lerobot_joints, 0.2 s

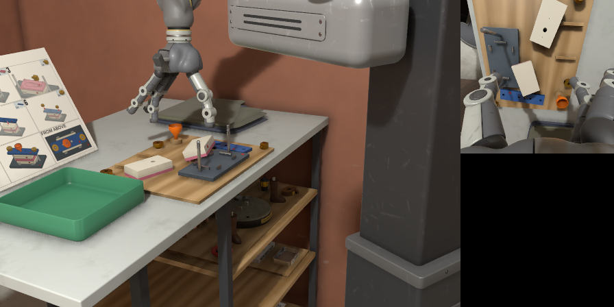R joints 36 77 51 85 -78 65 -14, 645 -7 116, -9 10 -99, 88 47 -4, 138, tips 0 -83 178, 30 124 158, 0 78 180, -30 119 162. Torso joints 959. Base. Camera -502 586 470, 79 -51 -33, -55 -84 -3
{"j1.pos": 36.2, "j2.pos": 76.8, "j3.pos": 51.3, "j4.pos": 84.5, "j5.pos": -77.8, "j6.pos": 65.1, "j7.pos": -14.2, "grip.pos": 91, "thumb_x.pos": 0.0, "thumb_y.pos": -83.3, "thumb_z.pos": 177.6, "index_x.pos": 30.3, "index_y.pos": 123.6, "index_z.pos": 158.0, "middle_x.pos": 0.0, "middle_y.pos": 78.0, "middle_z.pos": 180.5, "ring_x.pos": -30.3, "ring_y.pos": 119.2, "ring_z.pos": 161.9, "t1.pos": 958.9, "forward.pos": 0.0, "left.pos": 0.0, "turn_left.pos": 0.0}

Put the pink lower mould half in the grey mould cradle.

{"j1.pos": 35.2, "j2.pos": 76.4, "j3.pos": 50.4, "j4.pos": 84.7, "j5.pos": -78.5, "j6.pos": 65.8, "j7.pos": -15.1, "grip.pos": 92, "thumb_x.pos": 0.0, "thumb_y.pos": -82.4, "thumb_z.pos": 176.1, "index_x.pos": 30.3, "index_y.pos": 124.7, "index_z.pos": 157.1, "middle_x.pos": 0.0, "middle_y.pos": 79.4, "middle_z.pos": 178.5, "ring_x.pos": -30.3, "ring_y.pos": 125.2, "ring_z.pos": 157.1, "t1.pos": 958.9, "forward.pos": 0.0, "left.pos": 0.0, "turn_left.pos": 0.0}
